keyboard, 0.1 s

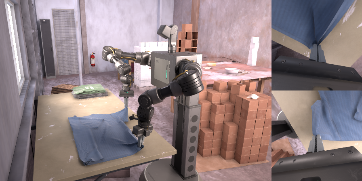R -78 569 1575, -3 99 -14, -97 -6 -23, 3. L 25 620 1078, -13 99 10, 77 4 64, 3. Base. Camera 1467, 0 27 96, 100 0 0

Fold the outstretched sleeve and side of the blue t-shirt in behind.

R> a5 r8 s2 j1 x3 L> a2 r3 x3
